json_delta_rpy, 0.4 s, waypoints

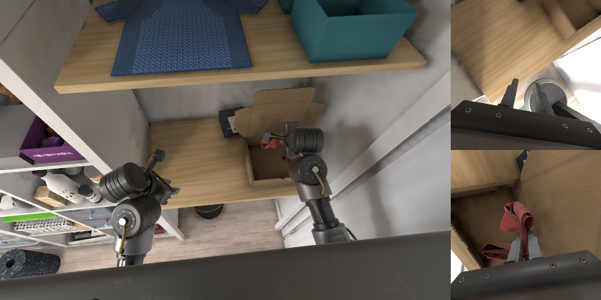R 564 -260 187, 60 -4 -80, 80 0 60, 10. L 413 135 189, 29 -31 -91, -73 -69 0, 32. Base. Head -6 57. Camera 140 -8 823, 53 -5 -85, -10 -99 0

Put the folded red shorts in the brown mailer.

{"right": {"position": {"x": 42.0, "y": -21.6, "z": -63.1}, "rotation": {"roll": -1.2, "pitch": 0.8, "yaw": -1.0}, "grip": 0.05}, "left": {"position": {"x": 0.0, "y": 0.1, "z": 0.0}}, "base": {"forward": -0.1, "left": 0.0, "turn_left": 0.0}, "head": {"pan": -0.1, "tilt": 0.1}}
